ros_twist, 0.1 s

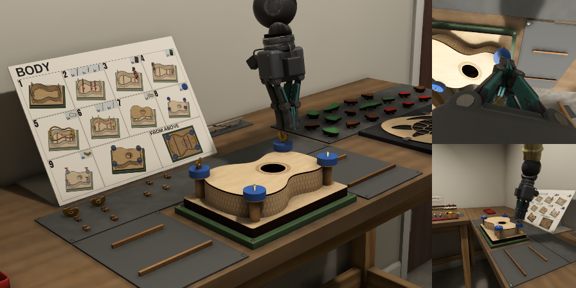R 597 -223 1016, -17 8 -98, -43 -90 0, 0. Base. Camera -67 938 1437, 56 -76 -33, -82 -58 -4

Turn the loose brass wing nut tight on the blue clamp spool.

twist: {linear: {x: -0.023, y: -0.020, z: 0.017}, angular: {x: 0.27, y: 0.62, z: 0.00}}
gripper: {position: 0.000}
cmd_vel: {linear: {x: 0.000, y: 0.000}, angular: {z: 0.00}}
